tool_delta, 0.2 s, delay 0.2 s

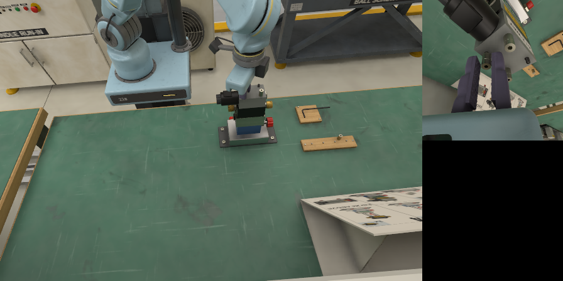R 63 436 444, 1 100 0, 44 0 90, 16. Base. Camera 654, -5 83 56, 100 5 0

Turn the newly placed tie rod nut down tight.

R506498500500500405484 B500500500
